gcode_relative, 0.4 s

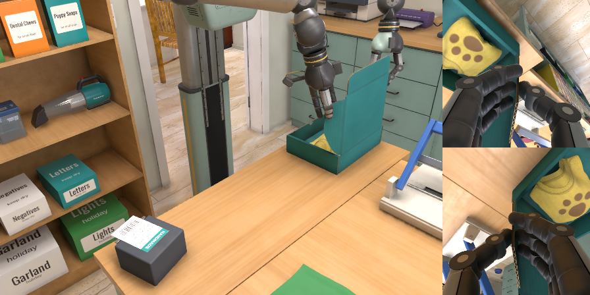R 653 -143 211, 18 19 -96, -74 67 -1, 0, tips 0 -11 145, 23 1 145, 0 6 146, -23 6 147. L 647 150 210, 18 -19 -97, 73 68 0, 0, tips 0 9 145, 23 -2 145, 0 -7 147, -23 -9 147. Base. Camera 1220 -960 706, -67 52 -52, 64 76 -7

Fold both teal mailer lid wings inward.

T1 G91 G1 X-2.6 Y3.3 Z-0.1 A0.0 B-0.1 C-6.3 S0.0
T2 G91 G1 X-3.6 Y-3.9 Z-0.1 A0.0 B-0.1 C6.6 S0.0
